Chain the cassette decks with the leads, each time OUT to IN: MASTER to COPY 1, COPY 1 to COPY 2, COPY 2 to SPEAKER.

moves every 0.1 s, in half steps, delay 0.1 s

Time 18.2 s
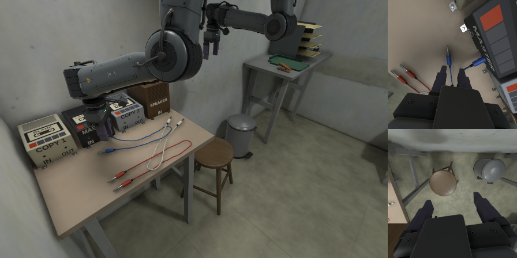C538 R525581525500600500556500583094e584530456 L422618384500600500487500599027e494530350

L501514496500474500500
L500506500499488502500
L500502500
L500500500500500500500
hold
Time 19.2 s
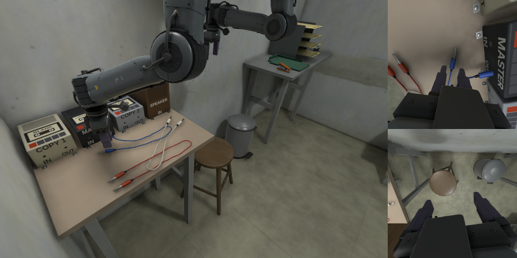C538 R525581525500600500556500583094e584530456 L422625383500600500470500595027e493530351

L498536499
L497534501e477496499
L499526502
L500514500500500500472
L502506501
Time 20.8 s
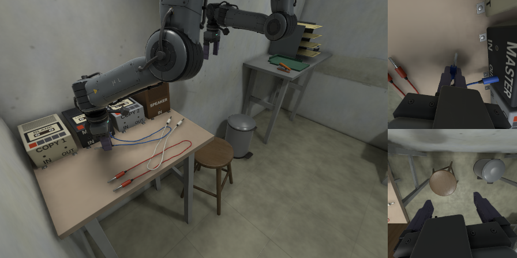C538 R525581525500600500556500583094e584530456 L421623381500600501470499595012e493530349

L460456455494530498500
L448468445493544500500
L443480441493552500500
L439492439491556499500
L431498441492558502500
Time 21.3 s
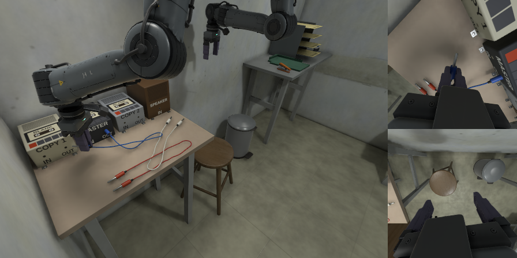C538 R525581525500600500556500583094e584530456 L407615366499600494512506599012e479525342

L427502443493556503500
L429510447493556503500
L432524461492556505500
L436534473492554505500
L451536492495542504500
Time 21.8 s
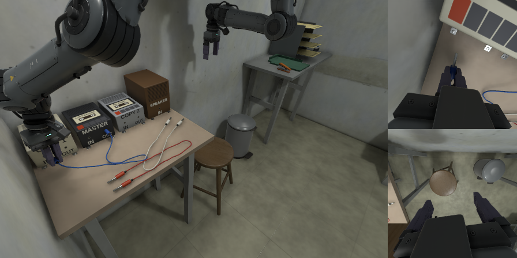C538 R525581525500600500556500583094e584530456 L388620353492599490561513578012e459515339

L464530508497528505500
L481520514498514503500
L493508510
L498500503
hold
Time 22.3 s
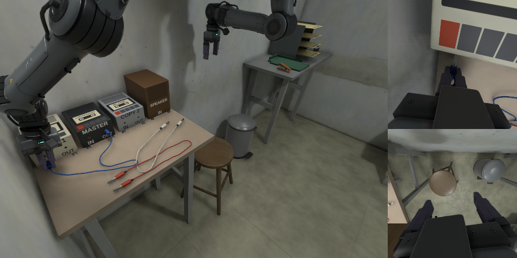C538 R525581525500600500556500583094e584530456 L382625355488599489571516569012e454514345

hold
hold
hold
L494500506
L487500513
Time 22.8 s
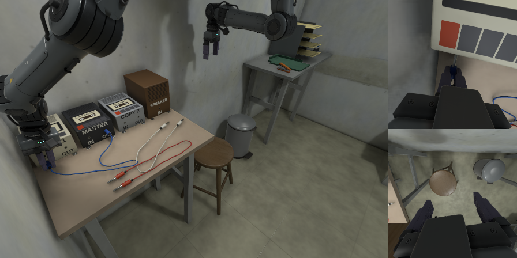C538 R525581525500600500556500583094e584530456 L382625355488599490570516569012e454514346

L481498521
L476496525
L468494534503502502500
L462490540507502507500
L460488543
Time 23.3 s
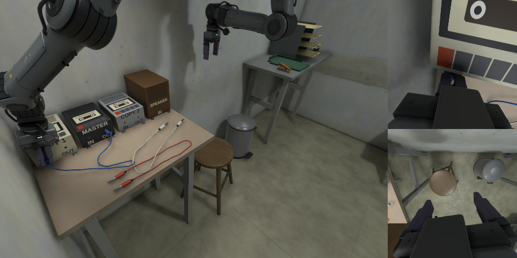C538 R525581525500600500556500583094e584530456 L377625361488599490570516569012e448513354

L458486547509502508500
L460486543
L458486547
hold
hold
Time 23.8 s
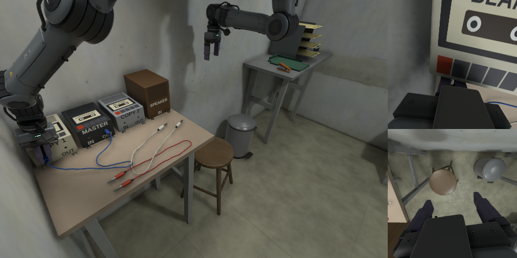C538 R526582524500600500556500583094e584530456 L376625362489599489571515569012e445511357

L458486547
hold
L459486545
L468490534507500507500
L481492521504500505500
L491496511501500503500
L499498502500500500500
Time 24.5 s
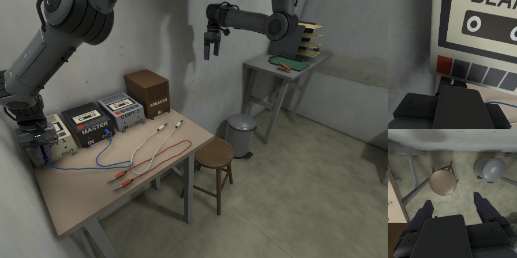C538 R525582525500600500556500583094e584530456 L376625362489599489571516569012e446512356

L500500500
hold
hold
L498498503500500500516
L498496503
L504486501
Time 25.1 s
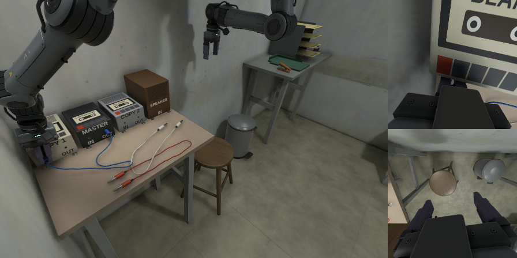C538 R525581525500600500556500583094e584530456 L376625362489599489571516569012e446512356

L516474494502498501500
L539470485501484498500
L559468483502470497500
L577472488504456498500
L590482487505444496500
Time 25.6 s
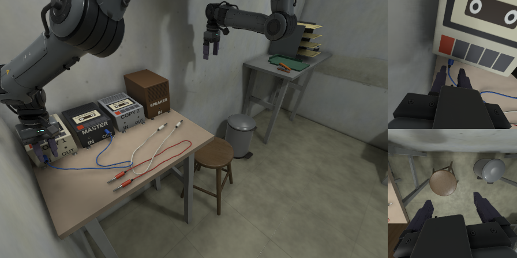C538 R525581525500600500556500583094e584530456 L385617360491599489559514580028e461517341

L596490488507440497500
L598494489507440497500
L599500490507440497500
L598504492506440499500
L595506493506440499500
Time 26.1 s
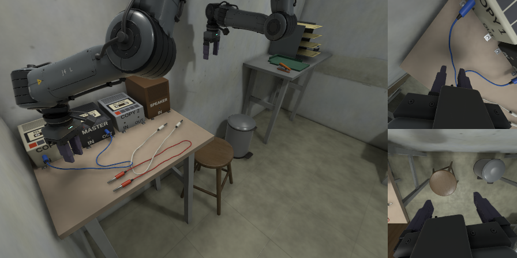C538 R525581525500600500556500583094e584530456 L412614356499600492507508599028e487525337

L595508493506440499500
L593512493506440502500
L585516493506440502500e592500512
L567520496506442502500
L544520498505444503500
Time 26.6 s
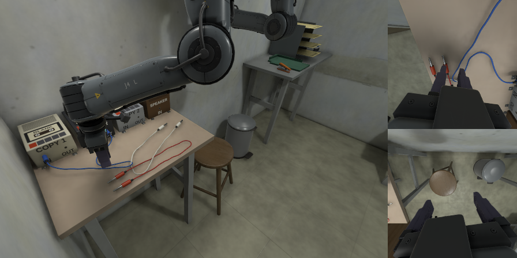C538 R525581525500600500556500583094e584530456 L437617354501600498451502587028e513526342

L524516499503458502500
L510512499502474501500
L500506500500488500500
L499502502500496500500
hold
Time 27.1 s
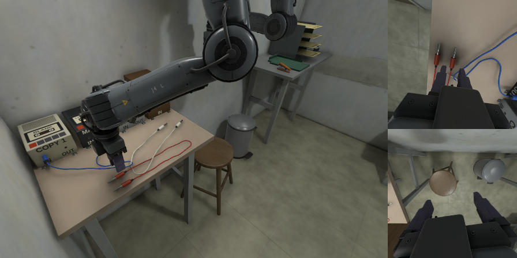C538 R525581525500600500556500583094e584530456 L441621354500600500428500569028e518527345

hold
hold
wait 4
L499510502500500500491
L499522502500502500500
L500530500
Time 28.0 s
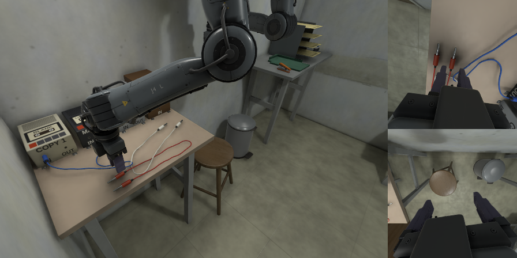C538 R525581525500600500556500583094e584530456 L441623354500600500428500570028e517527345

L501536498
L500538500500502500500
L500536500
L500526500
L500514500499502502481
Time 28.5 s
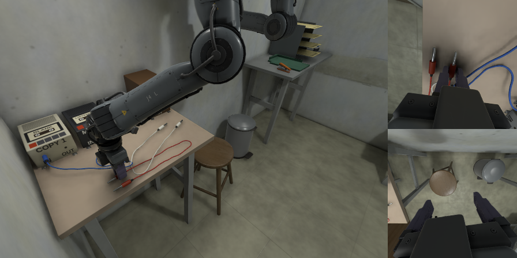C538 R525581525500600500556500583094e584530456 L441632354500600500429500570019e512527343

hold
L502502501500500500500
hold
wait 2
L503488499
L506470502500502500500
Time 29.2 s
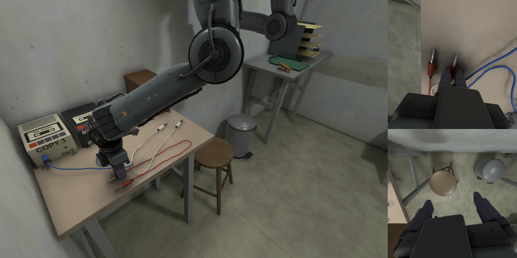C538 R525581525500600500556500583094e584530456 L441632354500600500430500571012e513527343

L511452509500514500500
L514442523500530500500e524490485
L517446544500544500500e515488481
L516454563500554500500
L510468576500558500500
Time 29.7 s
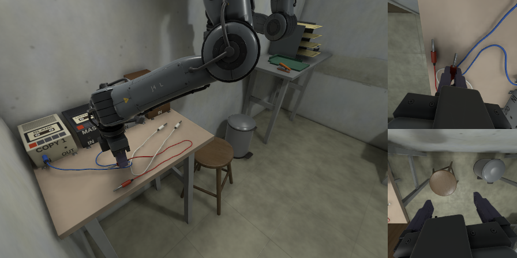C538 R525581525500600500556500583094e584530456 L445619361499600500451500587012e519524339

L507482581500558500500
L503490580500558500500
L501496579500558500500
L497498582500558500500
L493502581500558500500
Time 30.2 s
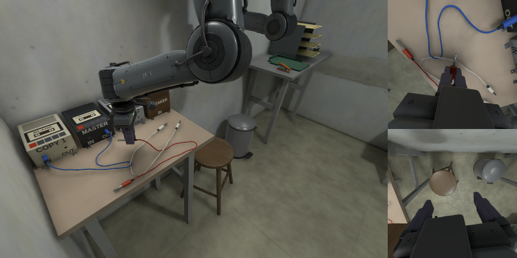C538 R525581525500600500556500583094e584530457 L446615384498600500505500600012e508525337

L488506581502558501500
L485510578502558501500
L481522566500558500500
L475532550501554498500
L471534534503542499500
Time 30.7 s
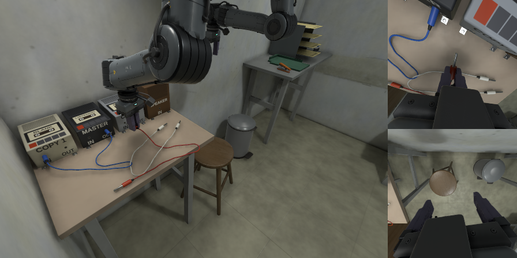C538 R525581525500600500556500583094e584530457 L442619404498600501558501581012e488527343

L473530520502528501500
L481520511
L490506508500502500500
hold
L500500500500500500500
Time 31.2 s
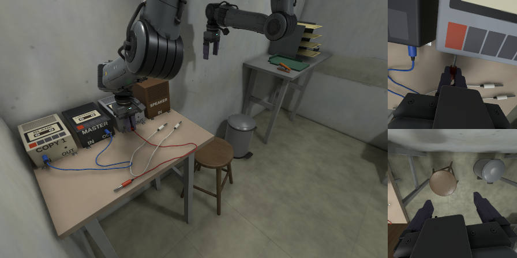C538 R525581525500600500556500583094e584530456 L437624409498600502572500570012e482527347

hold
L500500500
hold
L496500507
L490498512498500499500
L484498518
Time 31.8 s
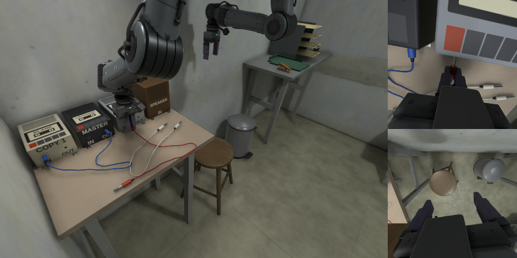C538 R525581525500600500556500583094e584530456 L436624410499600501572500570012e481527348

L476498522502500501500
L469494533505500503500
L464490536507498504500
L462488540
L459486540507498507500
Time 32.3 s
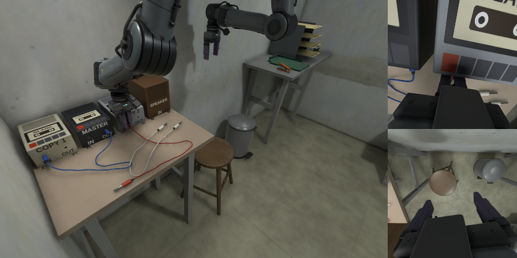C538 R525581525500600500556500583094e584530456 L430625416499600501571500570013e477528355

L463484538
L461484539
L459484540
hold
hold
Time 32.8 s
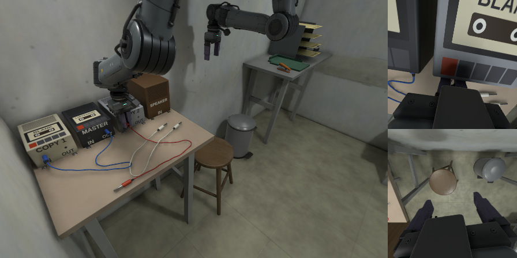C538 R526582524500600500556500583094e584530456 L430625416499600501572500570012e476528356

L472488529507498504500
L484492518505500503500
L492496509502500501500
L499498502500500500500
L500500500
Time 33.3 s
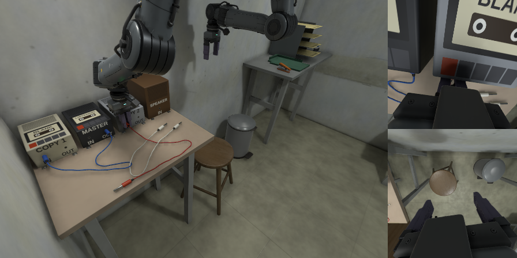C538 R525581525500600500556500583094e584530457 L430625416499600501572500570012e477528355

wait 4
L501500498
hold
hold
L500500500500500500515
L500496500
L503486495e500498488
L508472484500498500500
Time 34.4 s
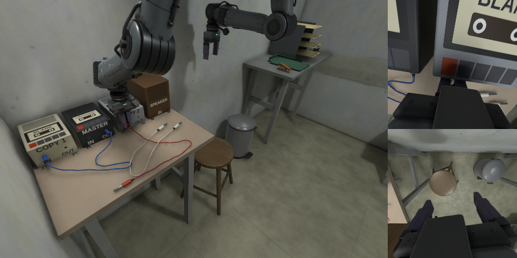C538 R525581525500600500556500583094e584530456 L430625416499600501571500570012e477528354

L518458462500486500500
L525466440500470500500
L527474422500456500500
L527480403500446500500
L530488395498444499500
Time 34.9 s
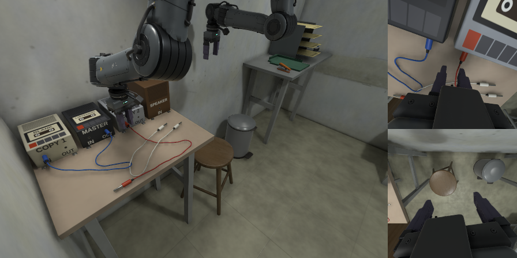C538 R525581525500600500556500583094e584530456 L436615398499600501546500589027e492527342

L530494395498442499500
L527498396500442500500
L525502395500444500500
L527506396500444500500
L528508399500444500500
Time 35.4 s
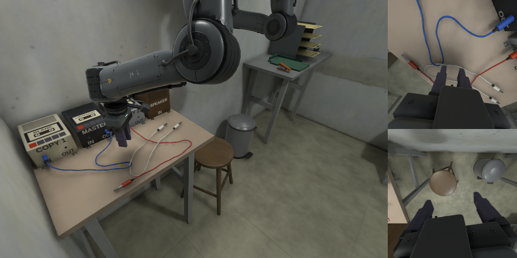C538 R525581525500600500556500583094e584530456 L444615368499600500492500600027e513523333

L526510405500442500500
L521514416500442500500
L515518436499444497500e525500514
L511520454499446497500
L504516476500458500500
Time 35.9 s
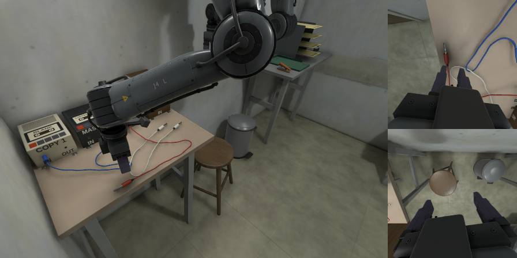C538 R525581525500600500556500583094e584530456 L449619348500600500446500584027e522522336

L503512492500474500500
L501506498499488502500
L500500500
L500498500500500500500
L500500500
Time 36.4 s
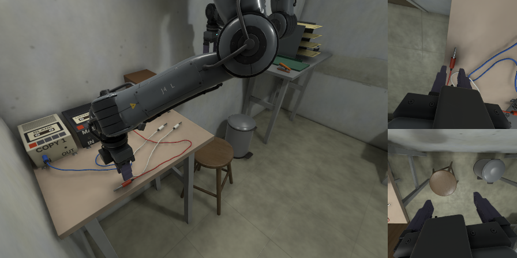C538 R525581525500600500556500583094e584530456 L450621346500600500432500573027e524522338

hold
L500502500
L500510500
L499520502
L499530502
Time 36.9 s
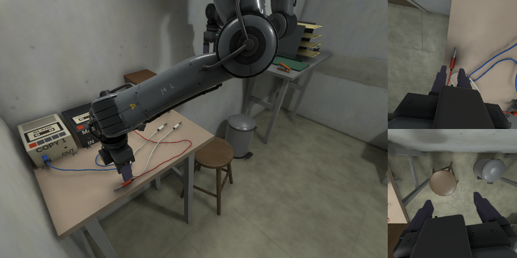C538 R525581525500600500556500583094e584530456 L449622346500600500432500573027e523523338

L500536500
L500538500
L500536500498502499500
L500526500
L500514500500500500472
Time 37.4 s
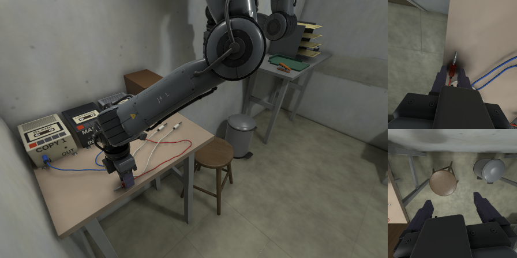C538 R525581525500600500556500583094e584530456 L449632346501600500432501574027e518524338

hold
L500502500
hold
hold
hold
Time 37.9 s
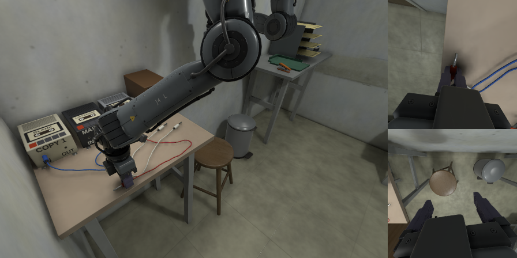C538 R525581525500600500556500583094e584530456 L449633346500600500432500573012e518524338

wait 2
L502486497
L502470497500502500500
L493452500500516500500
L482440505500532500500
L460442514500550500500e469494470
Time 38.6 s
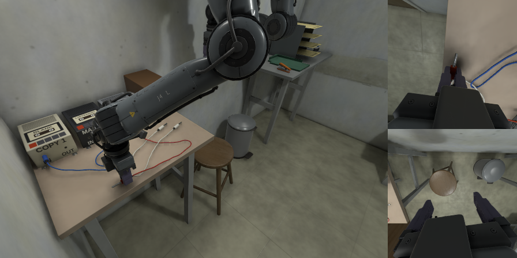C538 R525581525500600500556500583094e584530456 L448623347500600500442500581012e520522336

L437452524500564500500
L418468530500570500500
L409484537500570500500
L404494538500570500500
L399498537500568500500
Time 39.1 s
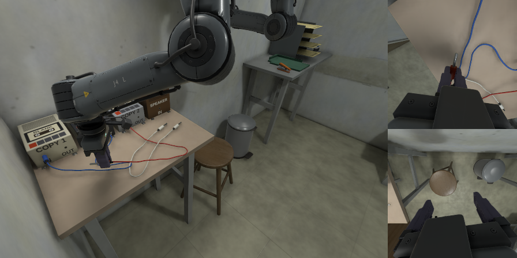C538 R525581525500600500556500583094e584530457 L426616355499600500504500600012e496522331

L397504538500568500500
L397510538500570500500
L409522534500566500500
L427534524502556501500
L450536518502542501500
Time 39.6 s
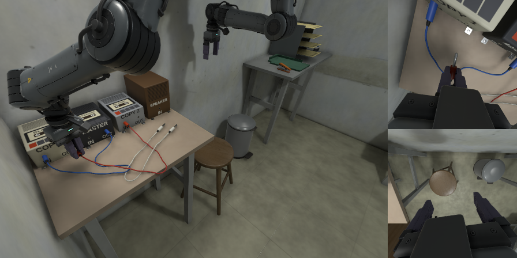C538 R525581525500600500556500583094e584530457 L401619364500600500558500581012e465518339

L467530514500528500500
L481518511499514502500
L490506508
L499502502500500500500
hold
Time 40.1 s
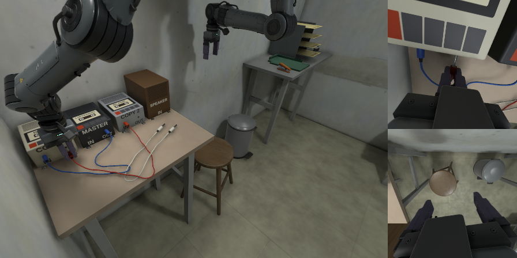C538 R525581525500600500556500583094e584530456 L395625367499600500572500570012e458517345

hold
hold
hold
L496500507498500499500
L490498512
L481496521
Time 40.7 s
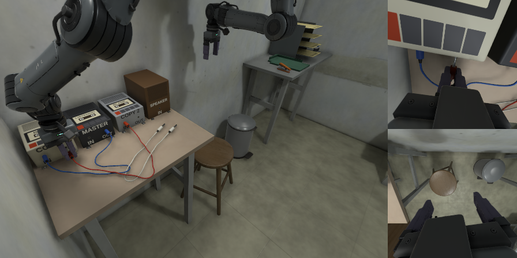C538 R525581525500600500556500583094e584530456 L393625369500600500572500570012e457517347

L478498524
L468494534503500502500
L462492540507500504500
L460490543507500507500
L458488542507500507500
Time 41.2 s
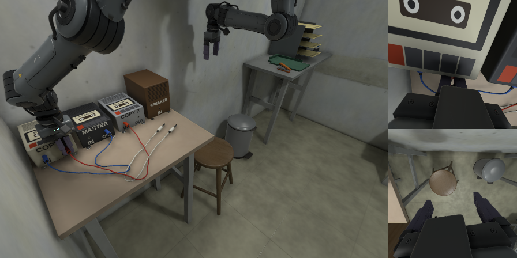C538 R525582524500600500556500583094e584530456 L388625374500600500572500570012e451515354

L461486542
L457486544
hold
hold
hold
L469490533506500506500
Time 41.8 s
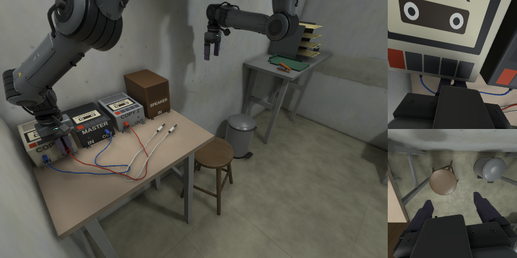C538 R526582524500600500556500583094e584530456 L388625374501600500572500570012e449515356

L482494520504500505500
L492498509502500501500
L499500502500500500500
L500500500
hold
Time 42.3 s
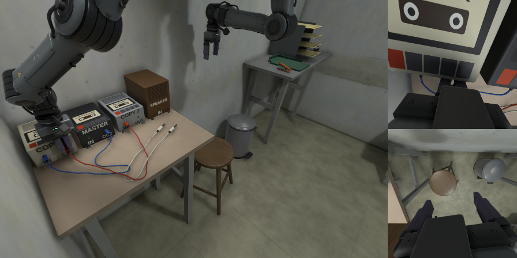C538 R525581525500600500556500583094e584530457 L388625374501600499572500570012e451515354

hold
L498500503500500500516
L499498504
L505486503
L517474504
L538460511501510498500
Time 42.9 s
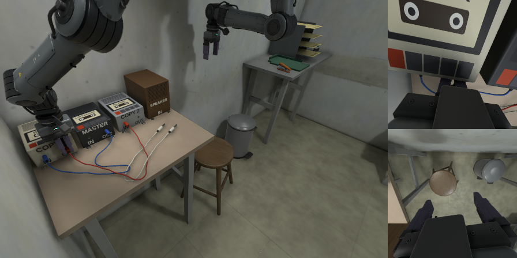C538 R525581525500600500556500583094e584530456 L389623375501600499572500570020e453516351

L558466516500520500500
L577474536500530500500
L593482548501536498500
L599488557501538498500
L601492561500538500500
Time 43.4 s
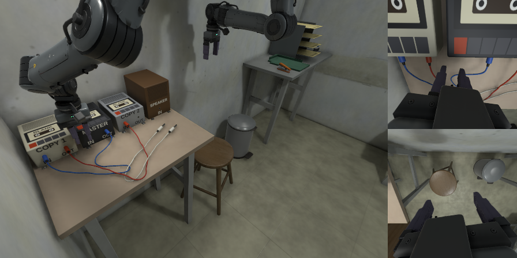C538 R525581525500600500556500583094e584530456 L408615383500600499587500550028e467520340

L600498563501538498500
L600500563501538498500
L597502563500536500500
L597504563500536500500
L599506564501538498500
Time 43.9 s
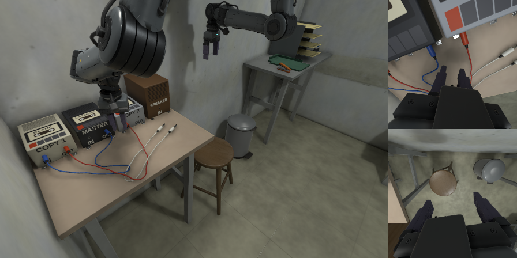C538 R525581525500600500556500583094e584530457 L436615401500600499599500516028e476523339

L596508562501538498500
L586510556502538501500
L574512548502538501500
L556516534501536498500
L540518526501536498500
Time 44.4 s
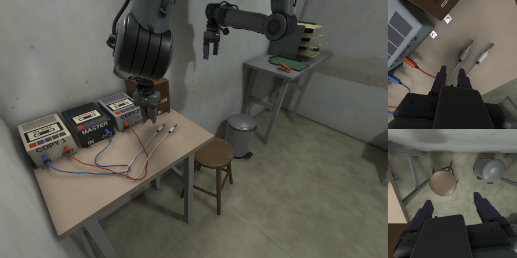C538 R525581525500600500556500583094e584530457 L460618416500600500598500479028e477525342

L522516514500530500500
L508510505500520500500
L502504501500510500500
hold
hold
